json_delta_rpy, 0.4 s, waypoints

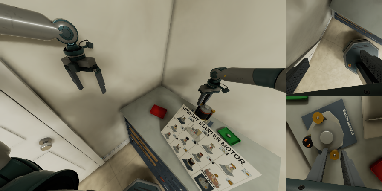R 724 -312 1064, 0 0 -100, -38 93 0, 33. L 469 372 1289, 0 0 -100, 0 -100 0, 128. Base. Camera 138 18 1610, 72 16 -68, 21 -98 0

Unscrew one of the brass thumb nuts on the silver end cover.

{"right": {"position": {"x": 0.3, "y": -0.4, "z": 0.0}, "rotation": {"roll": -0.1, "pitch": 0.1, "yaw": -62.8}}, "left": {"position": {"x": -0.1, "y": 0.1, "z": 0.2}, "rotation": {"roll": 0.0, "pitch": -0.1, "yaw": 0.0}}}
